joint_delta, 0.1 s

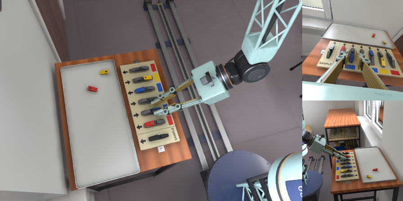R joints 63 57 138 -54 -60 -16, 522 -434 55, 79 0 -61, 1 -100 0, 28. Torso joints 165. Base. Camera 729 -168 805, -22 -36 -91, -96 26 13

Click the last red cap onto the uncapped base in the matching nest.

R477459506533537493500 B500500500
